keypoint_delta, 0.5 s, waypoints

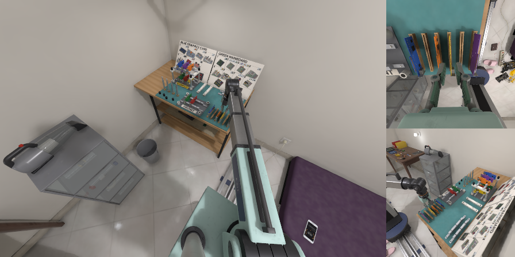R 235 720 665, 0 100 0, 83 0 -55, 22. Base. Camera 826, 0 82 57, 100 0 0

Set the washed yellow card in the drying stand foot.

R499551500500501499500501499 B500500500
